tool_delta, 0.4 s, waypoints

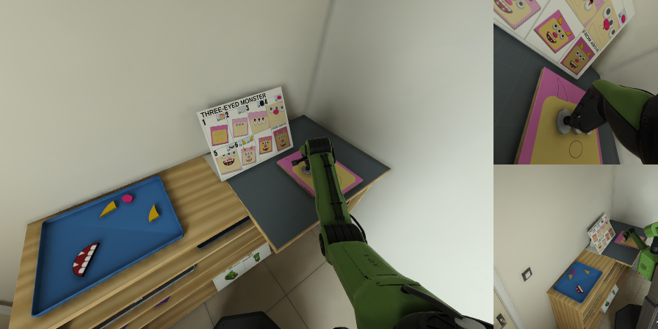R 268 584 567, 33 94 4, -11 0 99, 0, tips 15 39 124, 17 51 125, 6 43 70, -10 40 62. Base. Head -7 46. Camera 638, 0 72 70, 100 0 0

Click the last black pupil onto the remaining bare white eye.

R503498516500500500500t500505499i501496499m500500499r500501499 B500500500
